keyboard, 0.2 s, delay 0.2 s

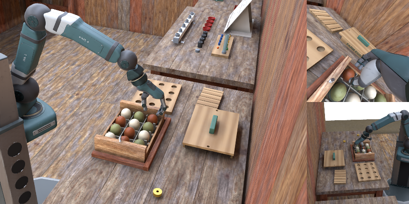R 40 766 1144, -4 100 6, 96 5 -26, 40, tips 15 19 124, 21 75 126, 4 74 125. Base. Camera 858, 3 54 84, 100 -6 0

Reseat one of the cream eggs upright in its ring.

> a41 r1 w15 i3 e5 l5
